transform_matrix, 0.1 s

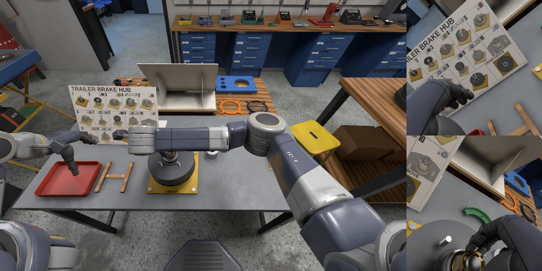R 454 137 176, -1 0 -100, 98 -21 -1, 29, tips 16 25 124, 24 68 125, 5 69 125, -10 40 63, -21 39 57. L 388 396 239, 0 0 -100, -100 0 0, 96, tips 15 12 123, 21 -106 124, 4 -106 125, -13 -107 122, -28 -104 102. Base. Head 0 50. Camera 110 3 677, 64 0 -77, 0 -100 0
right matrix: 0.214 0.977 -0.006 0.454 0.977 -0.214 0.000 0.137 -0.002 -0.005 -1.000 0.176; gripper: 0.029; thumb: 0.016 0.025 0.124; index: 0.024 0.068 0.125; middle: 0.005 0.069 0.125; ring: -0.010 0.040 0.063; little: -0.021 0.039 0.057
left matrix: 0.000 -1.000 -0.002 0.388 -1.000 0.000 0.004 0.396 -0.004 0.002 -1.000 0.239; gripper: 0.096; thumb: 0.015 0.012 0.123; index: 0.021 -0.106 0.124; middle: 0.004 -0.106 0.125; ring: -0.013 -0.107 0.122; little: -0.028 -0.104 0.102
base: 0.000 0.000 0.000
head: -0.001 0.871

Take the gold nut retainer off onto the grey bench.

right matrix: 0.215 0.977 -0.004 0.455 0.977 -0.215 0.001 0.137 0.000 -0.004 -1.000 0.184; gripper: 0.014; thumb: 0.019 0.062 0.109; index: 0.021 0.049 0.118; middle: 0.005 0.050 0.117; ring: -0.010 0.040 0.060; little: -0.021 0.039 0.055
left matrix: 0.000 -1.000 -0.002 0.389 -1.000 0.000 0.004 0.395 -0.004 0.002 -1.000 0.239
